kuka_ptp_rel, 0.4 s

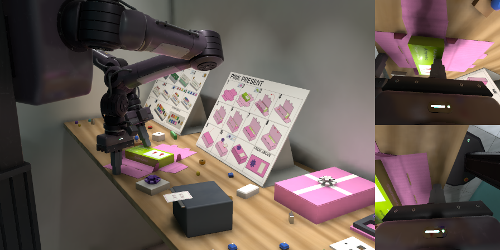R joints 76 21 -114 121 -70 -24 103, 244 -57 792, -5 0 -100, -100 8 5, 0. L joints 87 26 -118 100 -36 4 67, 420 -30 826, -4 -47 -88, 100 -8 0, 0. Torso joints 738. Base. Camera -580 -913 1265, 79 56 -27, 57 -82 -2

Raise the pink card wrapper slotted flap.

R: PTP_REL {A1 0.65, A2 0.68, A3 0.58, A4 -0.72, A5 -0.02, A6 1.18, A7 -1.39}
R: GRIP(0.5)
L: PTP_REL {A1 0.00, A2 -0.01, A3 0.00, A4 -0.06, A5 -0.01, A6 0.06, A7 -0.02}
